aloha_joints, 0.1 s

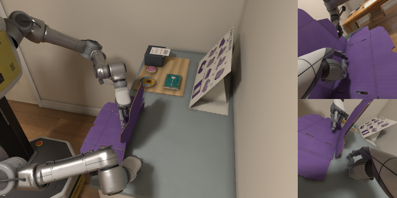R joints 49 31 -21 67 81 -81 -51, 738 -204 803, -3 13 -99, 27 95 12, 0, tips 27 86 102, 31 119 131, 6 44 70, -10 41 64. L joints 39 39 -43 111 57 -60 -1, 627 73 816, 8 -11 -99, -47 87 -13, 0, tips 27 -84 103, 31 -119 131, 6 -44 69, -10 -40 64. Torso joints 663. Base. Camera 930 -694 1689, -17 72 -68, 98 22 -1
[0.680, 0.680, -0.753, 1.932, 0.992, -1.053, -0.019, 0.00, 0.027, -0.084, 0.103, 0.031, -0.119, 0.131, 0.006, -0.044, 0.069, -0.010, -0.040, 0.064, 0.849, 0.544, -0.368, 1.177, 1.412, -1.414, -0.897, 0.00, 0.027, 0.086, 0.102, 0.031, 0.119, 0.131, 0.006, 0.044, 0.070, -0.010, 0.041, 0.064, 0.663, 0.000, 0.000, 0.000]

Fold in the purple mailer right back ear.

[0.711, 0.696, -0.763, 1.878, 1.106, -1.055, -0.125, 0.00, 0.027, -0.084, 0.103, 0.031, -0.119, 0.131, 0.006, -0.044, 0.069, -0.010, -0.040, 0.064, 0.848, 0.543, -0.367, 1.177, 1.413, -1.414, -0.898, 0.00, 0.027, 0.085, 0.103, 0.031, 0.119, 0.131, 0.006, 0.044, 0.069, -0.010, 0.041, 0.063, 0.663, 0.000, 0.000, 0.000]
